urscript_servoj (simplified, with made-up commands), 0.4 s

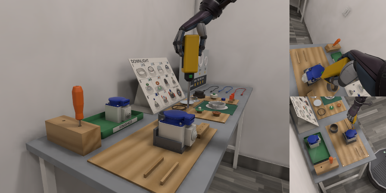R joints 57 124 -50 118 118 -57 -15, 298 -427 287, -2 -3 -100, 97 22 -2, 37, tips 12 14 104, 17 64 105, 3 65 105, -10 66 102, -23 60 92. Torso joints 645. Base. Camera 268 138 283, 28 -93 -23, -96 -29 0
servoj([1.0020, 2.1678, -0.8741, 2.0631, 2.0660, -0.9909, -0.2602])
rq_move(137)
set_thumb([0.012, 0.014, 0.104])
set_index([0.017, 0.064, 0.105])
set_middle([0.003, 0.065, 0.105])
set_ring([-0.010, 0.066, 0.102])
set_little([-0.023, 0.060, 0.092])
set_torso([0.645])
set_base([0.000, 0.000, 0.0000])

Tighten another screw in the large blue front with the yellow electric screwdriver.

servoj([0.9974, 2.2172, -0.9076, 2.1237, 2.0256, -0.9269, -0.1699])
rq_move(186)
set_thumb([0.011, 0.036, 0.099])
set_index([0.017, 0.053, 0.103])
set_middle([0.003, 0.058, 0.104])
set_ring([-0.011, 0.061, 0.101])
